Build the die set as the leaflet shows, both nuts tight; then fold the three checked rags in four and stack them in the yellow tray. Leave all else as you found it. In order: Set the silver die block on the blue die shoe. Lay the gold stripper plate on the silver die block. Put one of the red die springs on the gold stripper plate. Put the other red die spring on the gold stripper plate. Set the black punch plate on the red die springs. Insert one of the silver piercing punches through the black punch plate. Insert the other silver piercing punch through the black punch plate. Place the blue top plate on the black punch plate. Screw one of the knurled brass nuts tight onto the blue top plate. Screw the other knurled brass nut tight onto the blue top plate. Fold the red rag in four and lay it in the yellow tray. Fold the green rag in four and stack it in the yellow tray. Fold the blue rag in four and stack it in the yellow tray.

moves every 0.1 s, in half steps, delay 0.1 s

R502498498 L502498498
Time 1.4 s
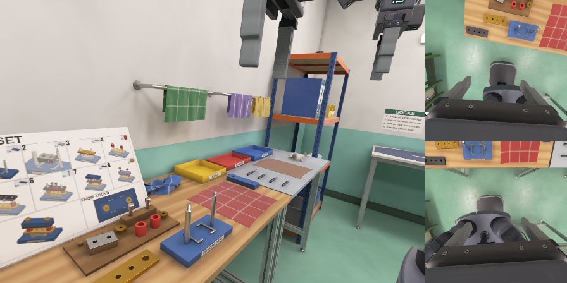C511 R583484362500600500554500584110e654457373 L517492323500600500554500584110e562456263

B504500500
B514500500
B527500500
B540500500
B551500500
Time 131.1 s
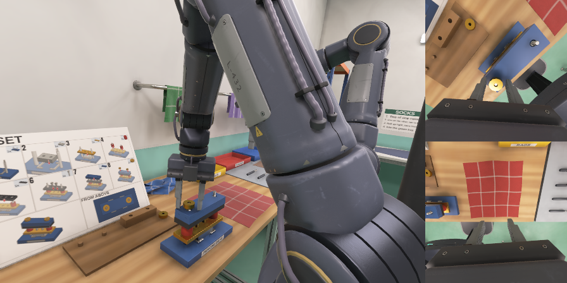C511 R543545448500600500553501585050e603457406 L491572374499600500598501521043e502463314

L500500498500480500500
hold
hold
L502498496
hold
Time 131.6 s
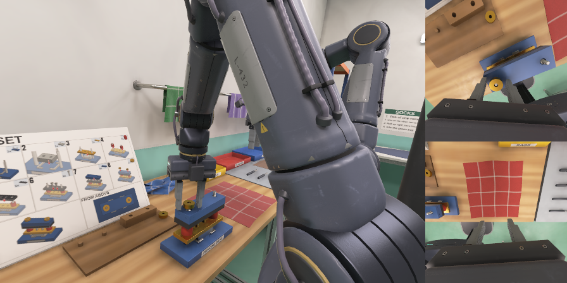C511 R543546448500600500553501585050e603457406 L491572374500600500593500538043e503463315

hold
L500500498500500500496
hold
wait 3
L502498498500500500496
hold
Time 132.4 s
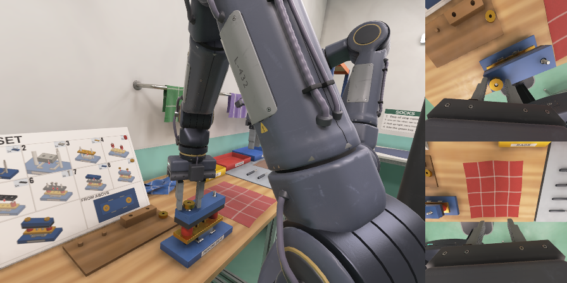C511 R543545448500600500553501585050e603457406 L491572374500600500593500538034e502463315

L500498498502500500496
hold
L500498498500500500496
L502500498
L500500498500500502496
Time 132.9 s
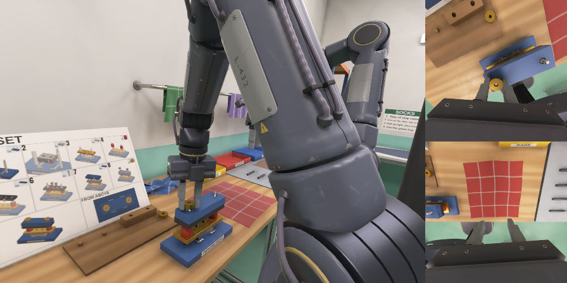C511 R543545448500600500553501585050e603457406 L491572374500600500593500538028e502463314

hold
hold
L500498498500500500500
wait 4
L500498498500508500500
L500498498500536500500
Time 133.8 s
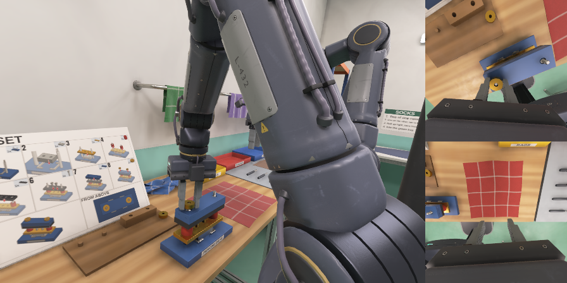C511 R543545448500600500553501585050e603457406 L491572374499600500593501537028e502463314

L500500498500564500500
L500500498500578500500
L502500498500578500500
L502498498500578500500
L502498498500576500500
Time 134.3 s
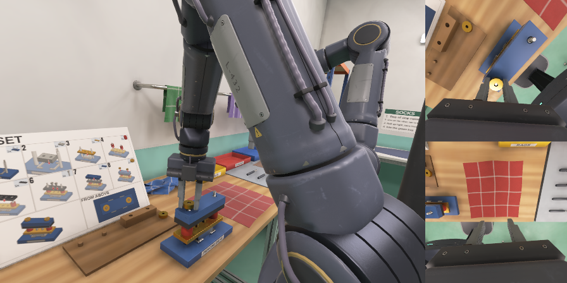C511 R543545448500600500553501585050e603457406 L491572374499600500597501476028e497465312

L502498498500576500500
L502498498500578500500
L502498498500578500500
L502498498500578500500
L502498498500578500500
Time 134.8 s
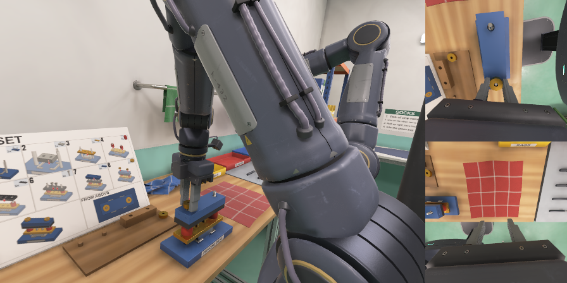C511 R543545448500600500553501585050e603457406 L491572374500600501557501418028e492467310

L502498498500580500500
L502498498500578500500
L500498498500578500500
L500498498500578500500
L500498498500580500500
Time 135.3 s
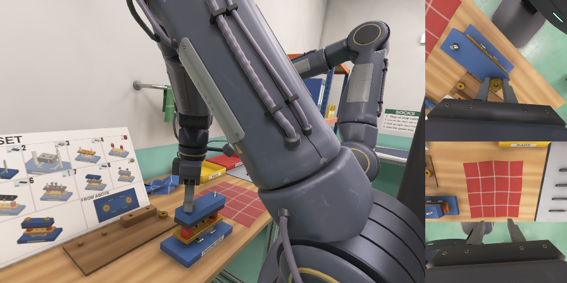C511 R543545448500600500553501585050e603457406 L491572374500600501486501401028e487471308

L500498498500578500500
L502498498500578500500
L502498498500580502500
L502498498500580500500
L502500498500578500500
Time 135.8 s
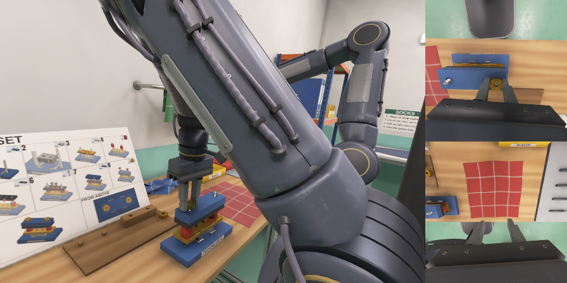C511 R543545448500600500553501585050e603457406 L491572374500600500423500436028e481475306

L502500498500578500500
L502498498500558500500
L502498498500526500500
hold
hold
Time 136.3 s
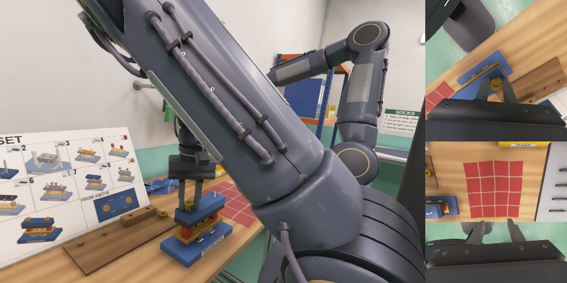C511 R543545448500600500553501585050e603457406 L491572374500600500402500479028e479477305

L502498498500500500515
hold
hold
hold
hold
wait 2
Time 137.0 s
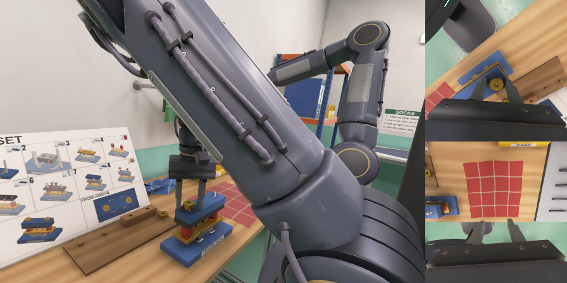C511 R543545448500600500553501585050e603457406 L492572374500600500402500479043e479477305

L500500498
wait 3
L500498498500468500500
L500498498500420500500
L502498498500392500500
L502498498502382500500
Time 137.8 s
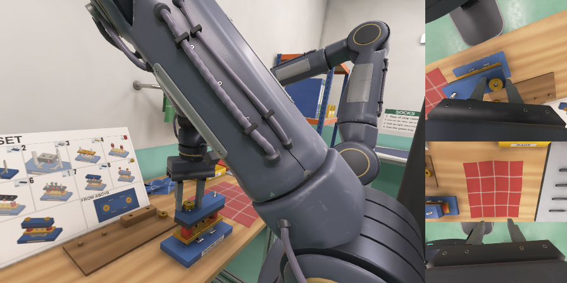C511 R543545448500600500553501585050e603457406 L491572374500600500424500435043e482474306

L502498498500382500500
L502500498500380500500
L500500500500380500500
L500498498500382500500
L500498498500380500500
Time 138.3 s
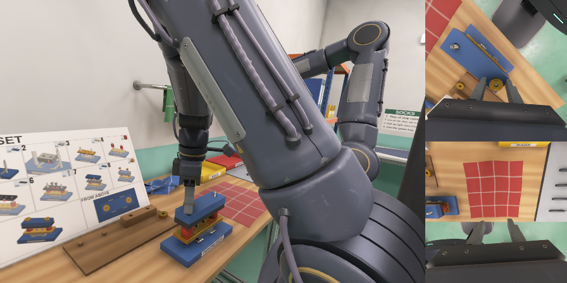C511 R543545448500600500553501585050e603457406 L491572374500600500526500403043e490469309

L500498498500382500500
L500498498500380500500
L502498498500378500500
L502500498500380500500
L502500498500384500500
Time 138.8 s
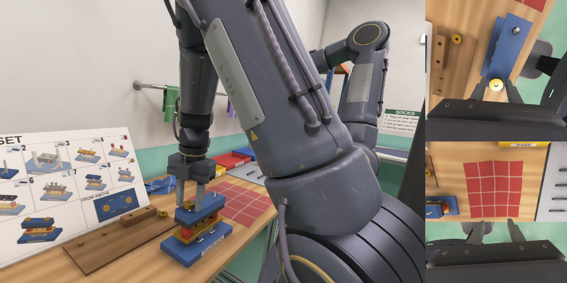C511 R543545448500600500553501585050e603457406 L492572374500600500598500481043e498464313

L500498498500412500500
L500498498500458500500
hold
hold
L500498496
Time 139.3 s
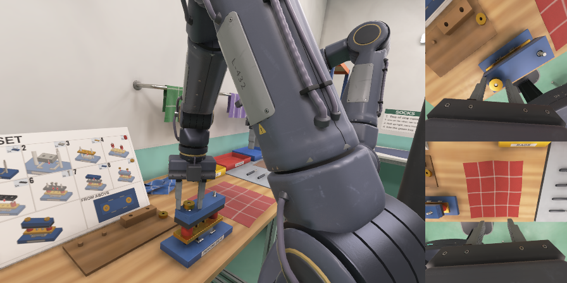C511 R543545448500600500553501585050e603457406 L491572374500600500598500521043e501463314

hold
hold
L502500498500500500496
hold
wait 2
L500498498500500500496
